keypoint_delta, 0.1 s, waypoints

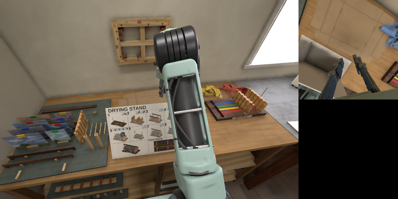R 90 505 632, 1 100 1, 60 -1 80, 36. Base. Camera 745, 0 67 75, 100 0 0

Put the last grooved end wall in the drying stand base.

R450510500510500494490500506 B500499500
